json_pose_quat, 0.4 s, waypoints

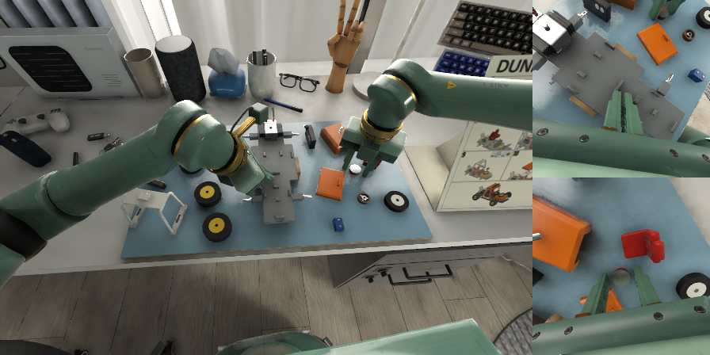R 493 -274 24, 0 0 -100, -59 -81 0, 37. L 477 -57 63, 18 -52 -84, -94 -33 0, 4. Base. Head -9 56. Camera 211 -12 459, 55 -9 -83, -16 -99 0
{"right": {"position": [0.493, -0.274, 0.024], "rotation": [0.000, 0.952, -0.307, 0.001], "gripper": 0.037}, "left": {"position": [0.477, -0.057, 0.063], "rotation": [0.166, 0.782, -0.553, 0.234], "gripper": 0.004}, "base": [0.000, 0.000, 0.000], "head": [-0.163, 0.977]}

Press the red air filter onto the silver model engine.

{"right": {"position": [0.494, -0.274, 0.023], "gripper": 0.017}, "left": {"position": [0.477, -0.057, 0.060], "rotation": [0.165, 0.783, -0.553, 0.232], "gripper": 0.007}}
